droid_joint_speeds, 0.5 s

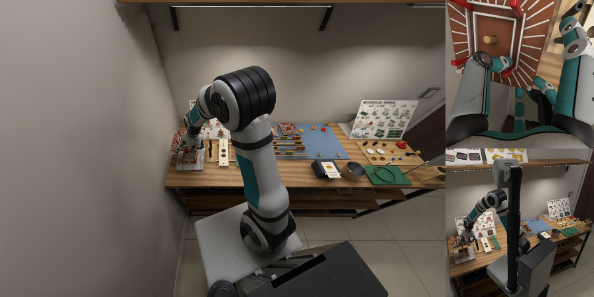R joints -13 23 114 7 26 162, 592 135 1082, 26 11 -96, -87 -39 -29, 50, tips 0 -33 146, 89 -29 145, 19 27 146, -19 26 145, -89 -29 145. Torso joints 821. Base. Camera 13 161 1761, 58 -22 -78, -35 -94 0

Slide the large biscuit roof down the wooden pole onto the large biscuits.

[0.00, 0.43, -0.02, 0.23, -0.40, -0.24, 0.78, 0.000, 0.000, 0.000, 0.000, 0.000, 0.000, 0.000, 0.000, 0.000, 0.000, 0.000, 0.000, 0.000, 0.000, 0.000, 0.000, 0.000, 0.000, 0.000]
